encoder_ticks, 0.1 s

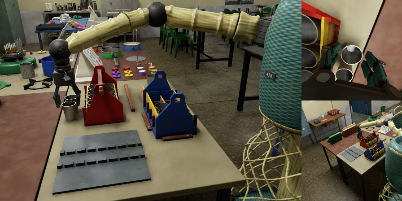R joints 101 28 61 59 110 76 -63, 975 -271 889, 0 -1 -100, 100 -1 0, 71. Torso joints 608. Base. Camera 808 785 1337, -17 -90 -41, -98 20 -1
3196,2370,2746,2721,3301,2909,1326,71,608,0,0,2048

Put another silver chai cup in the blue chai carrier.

3197,2371,2746,2721,3301,2909,1326,51,608,0,0,2048
